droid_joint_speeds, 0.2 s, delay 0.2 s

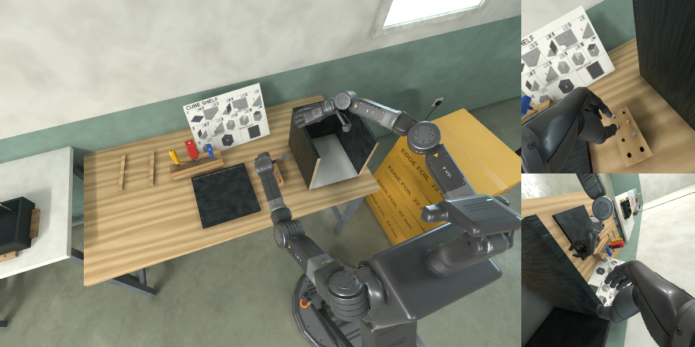R joints 104 5 -123 38 -26 44 92, 700 -13 1097, 50 -1 -86, 2 100 0, 44, tips 15 17 125, 21 76 125, 4 76 125, -12 77 122, -28 79 109. L joints 51 7 -14 47 29 -58 3, 679 161 871, -2 -26 -97, -100 8 0, 6, tips 15 -32 124, 15 -62 126, 6 -44 74, -10 -40 66, -21 -39 59. Torso joints 359. Base. Camera 8 461 2033, 48 -18 -86, -37 -93 -2

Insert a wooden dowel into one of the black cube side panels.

[0.00, 0.00, 0.00, 0.00, 0.00, 0.00, 0.00, 0.54, 0.000, 0.000, 0.000, 0.000, 0.000, 0.000, 0.000, 0.000, 0.000, 0.000, 0.000, 0.000, 0.000, 0.000, 0.000, 0.01, -0.04, 0.01, -0.28, 0.04, 0.24, -0.13, 0.94, 0.000, 0.000, 0.000, 0.000, 0.000, 0.000, 0.000, 0.000, 0.000, 0.000, 0.000, 0.000, 0.000, 0.000, 0.000, 0.000, 0.000, 0.000, 0.00]
